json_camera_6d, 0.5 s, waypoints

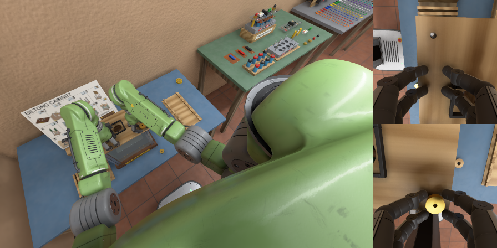R -223 10 743, 0 47 88, 77 -57 30, 21, tips 19 -19 146, 18 18 147, -18 18 147, -18 -19 147. L -358 85 706, 0 47 88, -58 -72 38, 21, tips 19 19 146, 18 -18 147, -18 -18 147, -18 19 147. Base. Camera 1675, 0 -48 -88
{"right": {"position": [-0.223, 0.010, 0.743], "rotation": [-0.642, -0.674, 0.365, 0.766, -0.568, 0.300], "gripper": 0.021, "thumb": [0.019, -0.019, 0.146], "index": [0.018, 0.018, 0.147], "middle": [-0.018, 0.018, 0.147], "ring": [-0.018, -0.019, 0.147]}, "left": {"position": [-0.358, 0.085, 0.706], "rotation": [-0.818, 0.507, -0.272, -0.575, -0.723, 0.383], "gripper": 0.021, "thumb": [0.019, 0.019, 0.146], "index": [0.018, -0.018, 0.147], "middle": [-0.018, -0.018, 0.147], "ring": [-0.018, 0.019, 0.147]}, "base": [0.000, 0.000, 0.000]}

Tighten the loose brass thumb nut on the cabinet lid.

{"right": {"position": [-0.223, 0.010, 0.746], "rotation": [-0.957, -0.254, 0.142, 0.291, -0.843, 0.453], "gripper": 0.010, "thumb": [0.019, -0.012, 0.146], "index": [0.018, 0.013, 0.147], "middle": [-0.018, 0.011, 0.147], "ring": [-0.018, -0.012, 0.147]}, "left": {"position": [-0.357, 0.093, 0.716], "rotation": [-0.818, 0.505, -0.277, -0.575, -0.720, 0.389], "gripper": 0.028, "thumb": [0.019, 0.019, 0.146], "index": [0.018, -0.026, 0.149], "middle": [-0.018, -0.017, 0.148], "ring": [-0.018, 0.018, 0.147]}, "base": [0.000, 0.000, 0.000]}
